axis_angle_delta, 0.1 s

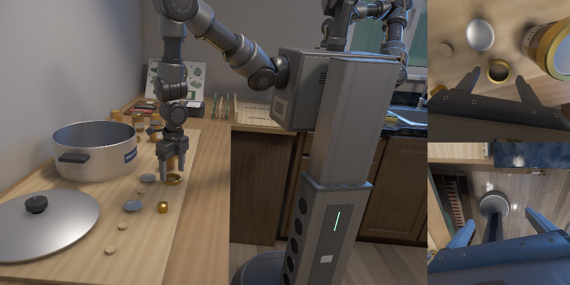R 353 -160 336, 0 0 -100, 0 -100 0, 110. L -37 566 48, 0 0 -100, 70 -72 0, 78. Base. Camera -896 619 508, 91 -20 -37, -19 -98 7

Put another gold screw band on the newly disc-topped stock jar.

right position: 0.0 0.0 0.0
left position: 0.0 0.0 -1.7; rotation: 0.96 0.23 0.13 0.1
